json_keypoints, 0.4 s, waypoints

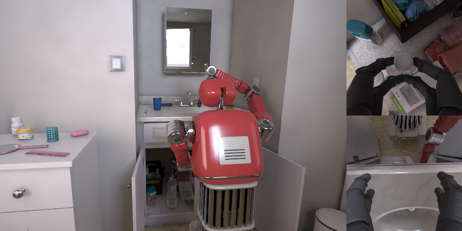R 469 -45 854, 0 0 -100, 0 100 0, 126, tips 18 -74 147, 18 74 147, -18 74 147, -18 -74 147. L 704 168 209, 26 34 -90, 80 -60 0, 29, tips 19 21 146, 18 -24 146, -18 -4 140, -18 5 140. Camera -888 402 1033, 97 -14 -18, -14 -99 1
{"right": {"points": [469.6, -45.1, 973.9, 469.4, -118.2, 853.9, 469.3, 27.9, 853.9], "thumb": [18.4, -73.8, 146.7], "index": [18.4, 73.6, 146.7], "middle": [-18.4, 73.6, 146.7], "ring": [-18.4, -73.7, 146.7]}, "left": {"points": [673.5, 127.0, 317.4, 723.6, 153.3, 208.8, 684.7, 182.5, 208.8], "thumb": [19.1, 20.9, 145.8], "index": [18.4, -23.9, 146.2], "middle": [-18.4, -3.8, 139.9], "ring": [-18.4, 5.1, 139.9]}}

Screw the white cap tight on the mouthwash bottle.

{"right": {"points": [469.6, -45.1, 973.8, 469.3, -118.2, 853.8, 469.2, 27.9, 853.7]}, "left": {"points": [667.0, 128.2, 297.6, 711.5, 158.8, 189.1, 684.3, 179.2, 189.1], "thumb": [18.7, -21.4, 119.0], "index": [18.4, 33.7, 103.0], "middle": [-18.4, 32.0, 111.1], "ring": [-18.4, -31.2, 110.6]}}
